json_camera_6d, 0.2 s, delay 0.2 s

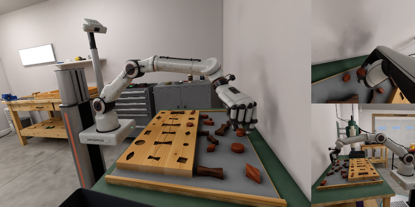R 358 106 653, 13 97 20, 38 14 -91, 16, tips 21 40 176, 22 92 178, 9 64 90, -14 59 80, -31 59 73. Base. Camera 369, -10 -96 -25
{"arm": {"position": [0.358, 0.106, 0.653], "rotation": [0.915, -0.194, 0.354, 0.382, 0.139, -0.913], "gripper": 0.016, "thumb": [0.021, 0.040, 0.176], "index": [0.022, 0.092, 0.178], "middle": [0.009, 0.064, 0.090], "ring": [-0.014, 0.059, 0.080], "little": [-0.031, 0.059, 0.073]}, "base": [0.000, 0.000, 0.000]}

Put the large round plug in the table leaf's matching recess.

{"arm": {"position": [0.314, 0.071, 0.713], "rotation": [0.916, -0.190, 0.354, 0.382, 0.142, -0.913], "gripper": 0.001, "thumb": [0.022, 0.052, 0.173], "index": [0.023, 0.080, 0.175], "middle": [0.009, 0.064, 0.090], "ring": [-0.015, 0.061, 0.079], "little": [-0.030, 0.058, 0.073]}, "base": [0.000, 0.000, 0.000]}
